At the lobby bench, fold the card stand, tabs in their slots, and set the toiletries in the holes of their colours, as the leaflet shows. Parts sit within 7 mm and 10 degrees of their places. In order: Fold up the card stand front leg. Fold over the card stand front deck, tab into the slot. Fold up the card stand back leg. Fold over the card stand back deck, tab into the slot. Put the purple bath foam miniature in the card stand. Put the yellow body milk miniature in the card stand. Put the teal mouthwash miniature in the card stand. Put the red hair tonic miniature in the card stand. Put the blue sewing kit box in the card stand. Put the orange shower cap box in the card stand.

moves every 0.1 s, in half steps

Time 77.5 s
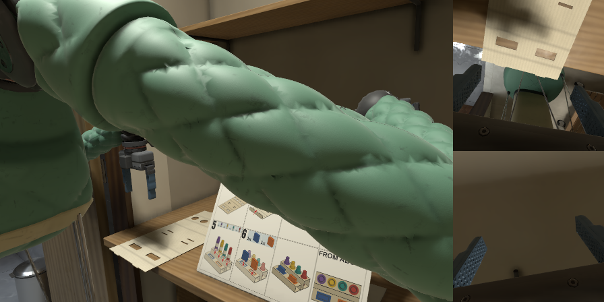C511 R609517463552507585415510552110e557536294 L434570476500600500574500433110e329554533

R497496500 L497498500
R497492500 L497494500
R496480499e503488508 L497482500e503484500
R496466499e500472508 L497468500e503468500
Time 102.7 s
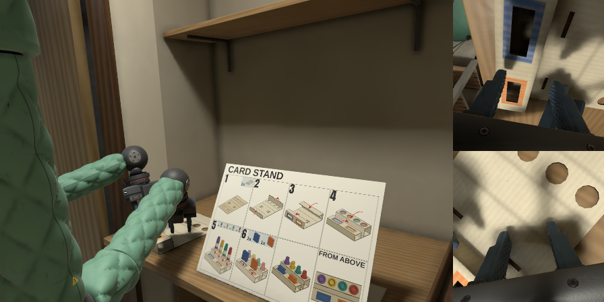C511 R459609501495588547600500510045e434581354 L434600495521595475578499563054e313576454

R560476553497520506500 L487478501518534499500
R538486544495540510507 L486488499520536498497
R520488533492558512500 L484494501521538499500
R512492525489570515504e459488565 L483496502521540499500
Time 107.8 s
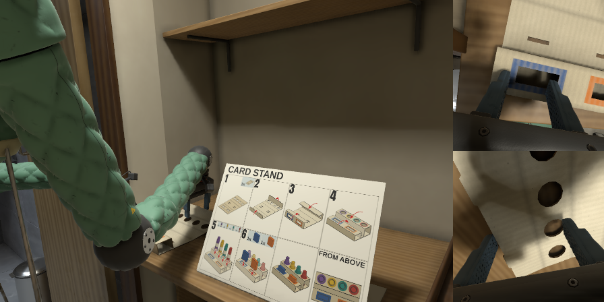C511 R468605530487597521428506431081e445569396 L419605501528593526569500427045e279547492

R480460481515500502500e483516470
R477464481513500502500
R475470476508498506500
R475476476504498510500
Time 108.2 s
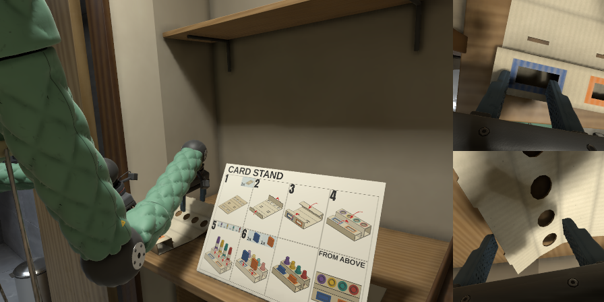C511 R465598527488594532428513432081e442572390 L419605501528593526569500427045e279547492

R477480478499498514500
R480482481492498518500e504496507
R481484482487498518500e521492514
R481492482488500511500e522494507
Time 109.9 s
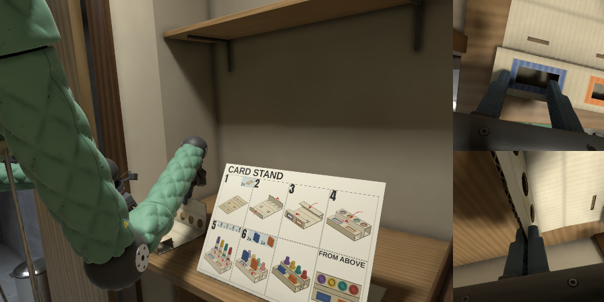C511 R460594522476593527427502431002e445573388 L419605501527593526569500427045e279547492

R527528524519500480500
R523530519521500478500
R519534515519500480500
R515538511518500481500
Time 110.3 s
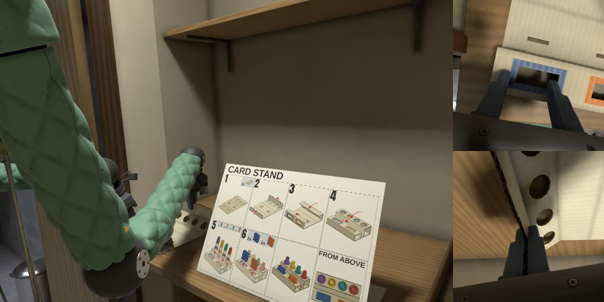C511 R465601527491591541429523433002e446574384 L419605501528593526569500428045e279547492

R508540503516500482500
R503538500513500485500e500508473
R500526497507500490500
R500508497500500500500
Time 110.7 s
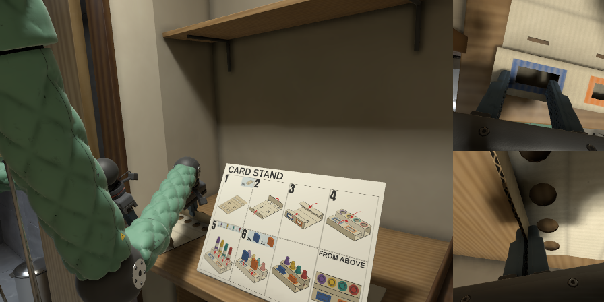C511 R466607528499587549432535436002e446576378 L419605501527593526569500428045e279547492

R503492497487500512500
R503482500479500522540
R503484500485500516540
R501492499494500505540
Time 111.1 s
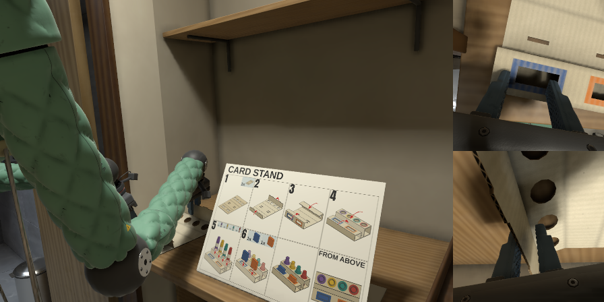C511 R466605528489591539429520433029e447574384 L419605501527593526569500428045e279547492

R500496497500500500540
R500496497501500499528
hold
hold
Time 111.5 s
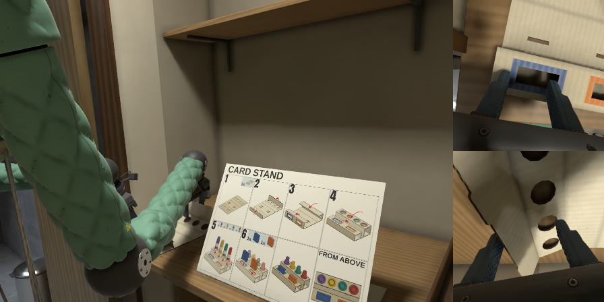C511 R466605528489591540429521433068e447574384 L419605501527593526569500428045e279547492

hold
R499496496497500503500
R488486487484500518500
R478474476472500529500
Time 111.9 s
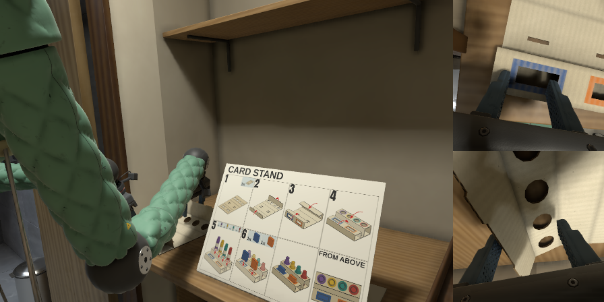C511 R465604527485592535428514432068e447573386 L419605501527593526569500428045e279547492

R474470475478500523500
R477476475e497500503
R476482474
R474488472501500499500 L500528497
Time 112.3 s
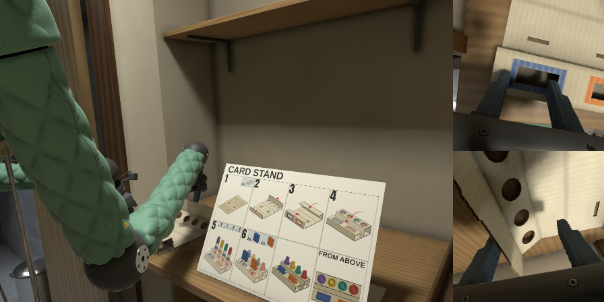C511 R459598521476593526427501431069e445573387 L420605501527593526569500428045e279547492

R477500478
R484510482
R491522490
R495530494500500500500
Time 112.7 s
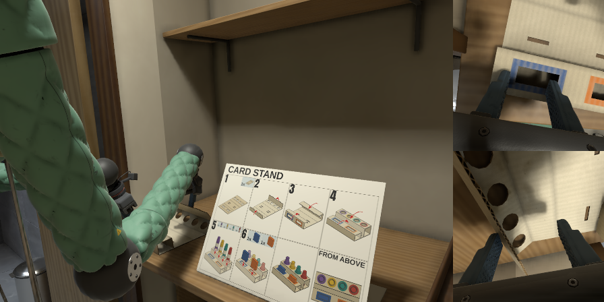C511 R456600519477593527427502431069e442574383 L420605501528592526569500428045e279547492

R499536496
R499540496
R497542494
R493540493
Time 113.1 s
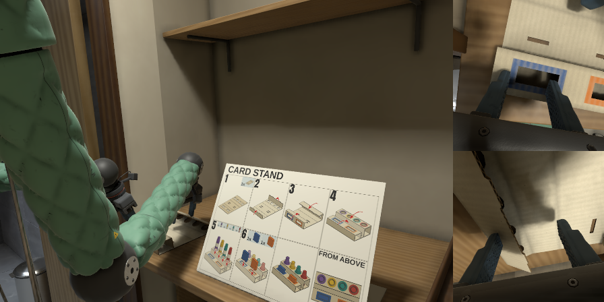C511 R456608518477593528427503431069e441575382 L420605501528592526569500428045e279547492

R493538493e503502497
R493534493
R497522494
R499508496
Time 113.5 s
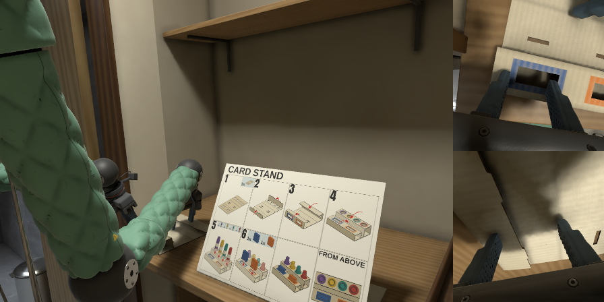C511 R455612518477593528427503431069e441576380 L420605501528592526569500428045e279547492

R506484503494500505500
R516464512493500507500
R529458522493500507500
R534474525494500508500
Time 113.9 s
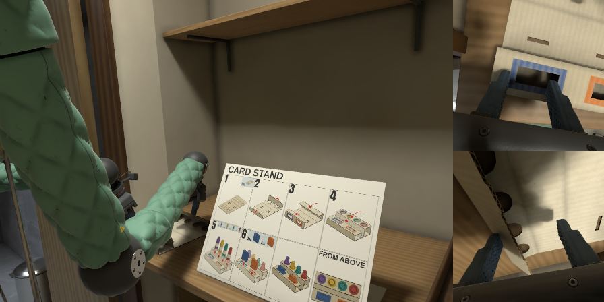C511 R459606521474593524427497431068e444574385 L420605501528592526569500428045e279547492

R532508523495500507500
R525538515494500505500
R513540505496500504500
R502522496497500503500
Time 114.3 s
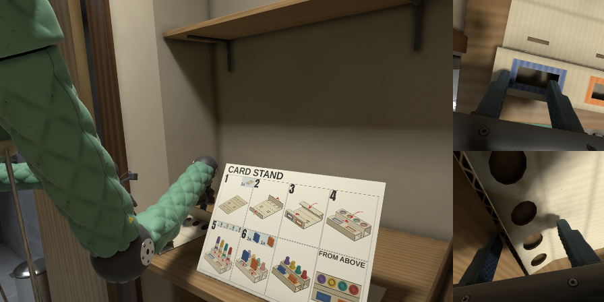C511 R463613524470593521428492431068e446571391 L420605501528593526569500428045e279547492

R492506488
R488492487
R488480487501500499500
R489470488503500497500e502502490
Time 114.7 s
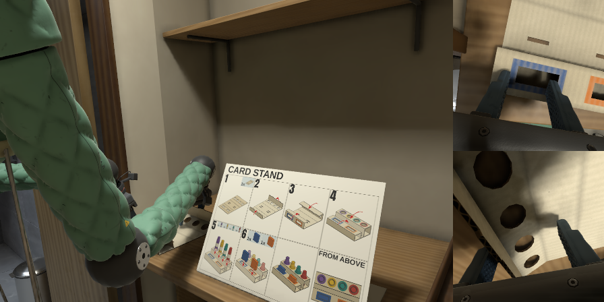C511 R461611522470593521428492431068e445572390 L420605501528592526569500428045e279547492

R486466485
R485468484
R491480487
R496492493
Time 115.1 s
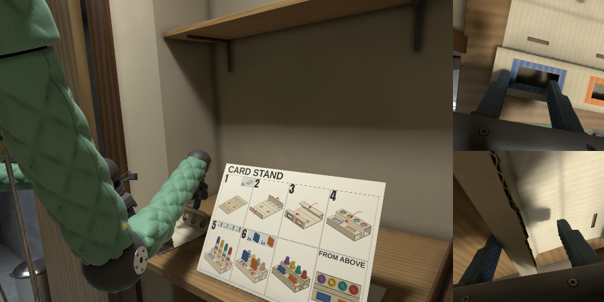C511 R459606520471593521427493431069e444573387 L420605501528592526569500428045e279547492

hold
hold
R489494488500500503500
R478488479498500504500
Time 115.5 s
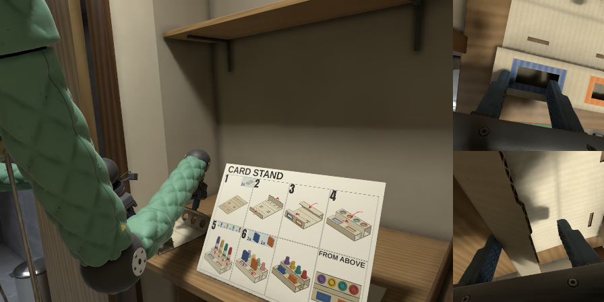C511 R458605518470593522427493432069e444573386 L420605501528593526569500428045e279547492

R475494476494500505500
R478502479490500509500
R480508481490500512500
R484504482490500512500
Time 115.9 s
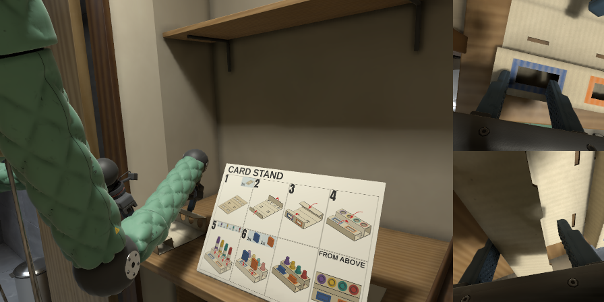C511 R454605515465592516428485432069e441574385 L420605501528592526569500428045e279547492

R486494485494500511500
R488486487500500508500
R484482482506500503500
R480482478508500500500
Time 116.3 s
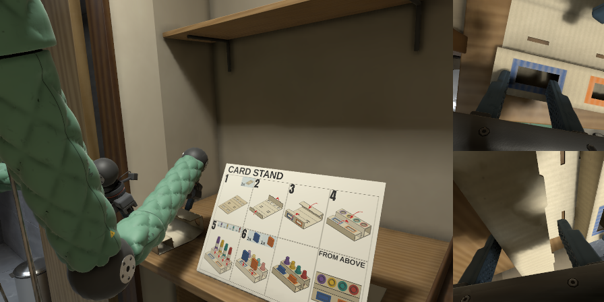C511 R452601513462591518428484432069e439575384 L420605501528593526569500428045e279547492

R475484476511502500500
R474490475513502499500
R473494473513500496500e483514458
R473498473513500496500e485512457
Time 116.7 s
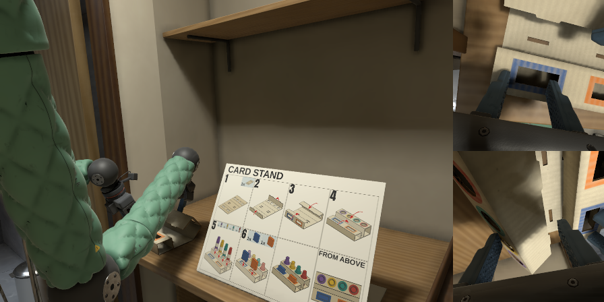C511 R447599508466590528427494432069e434578375 L420605501528592526569500427045e279547492

R474502475512500495500
R474506475509500492500
R474510475510500488500
R475514476515500484500
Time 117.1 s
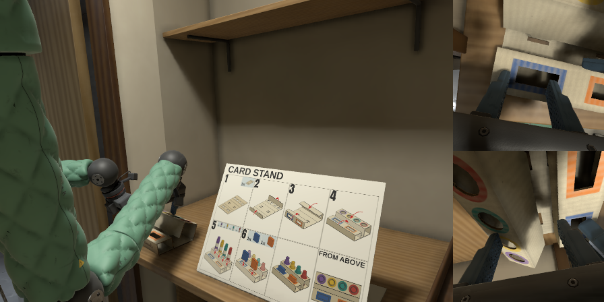C511 R443599504472589536427504432069e431580365 L420605501528592526569500427045e279547492

R481514479515498484500
R484512482512498489500
R491508490506500495500
hold
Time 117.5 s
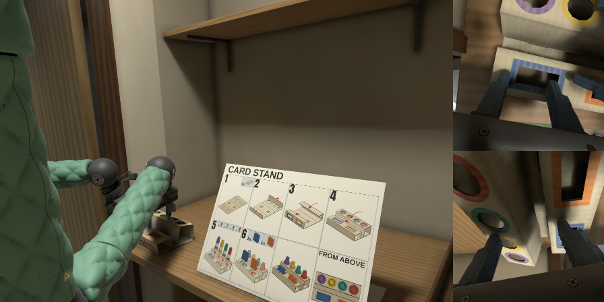C511 R439601501480588544428518433069e428581356 L420605501528592526569500427045e279547492

hold
hold
R500506497
R500508497
hold
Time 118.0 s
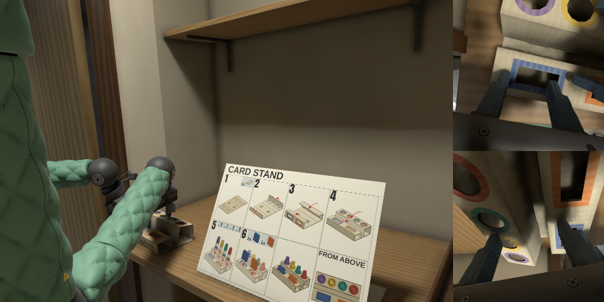C511 R439601501480588544428518433069e428581356 L420605501528592526569500427045e279547492

R500508497
R500510497
R499510499
R497508497
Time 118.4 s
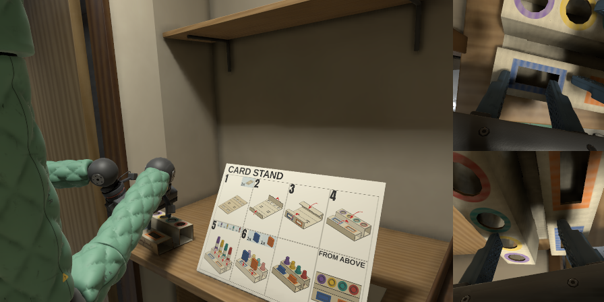C511 R439602501480588544428518433068e428581356 L420605501528592526569500427045e279547492

R496508496
R497510494
R497510494
hold
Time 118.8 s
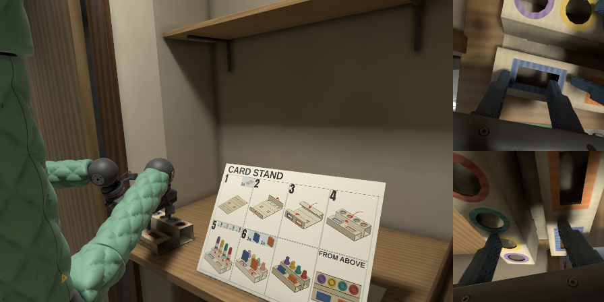C511 R439602501481587545428519433069e427581355 L420605501528592526569500427045e279547492

hold
R500472497499500501500e508500509 L496488498
R506438497500496500497e518498519 L484452501500496500506
R515422502502482493500e544494527 L453440508501486499500
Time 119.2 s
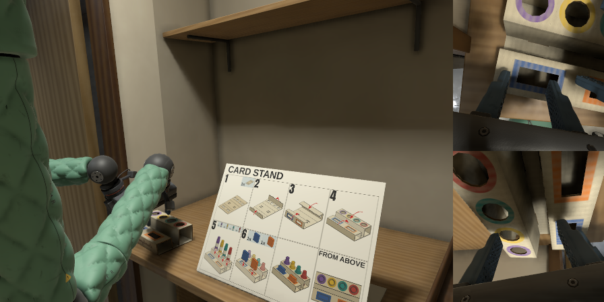C511 R439599501481587545428519433068e429581356 L419603502527593526569500428045e278546493

R521434499503464486496e577490527 L413456506500474500511
R524452500507444478500e608486526 L389474507500468500500
R528466501507432472500e625480526 L386480509500466500506
R534474504508428471500e630472529 L386484512501466501500
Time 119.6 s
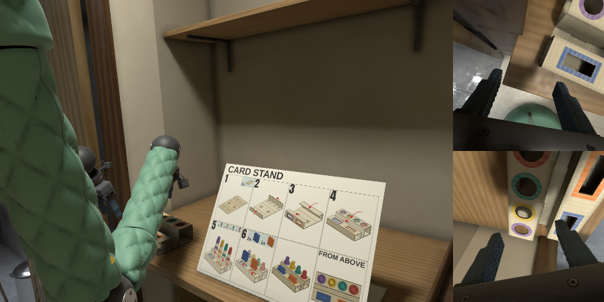C511 R443586502479588542455529416064e449579360 L400595504522593530581499442064e261536491

R538478506507426472495 L388486514501468501505
R538480506507426472500 L393486511500470500500
R538478506508426471500 L403486510500472500500
R537476504508426471500 L425490507501478501500
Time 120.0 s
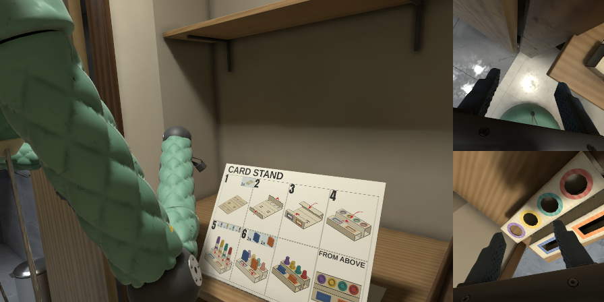C511 R452581503478592534519538409059e474571365 L375592507514593535593499464068e244520489

R538474506508426471495 L448492502501486501500
R537478504508428471500 L477496499500494500500
R539476504508426471500 L493498498500498500503
R539478504508426471500
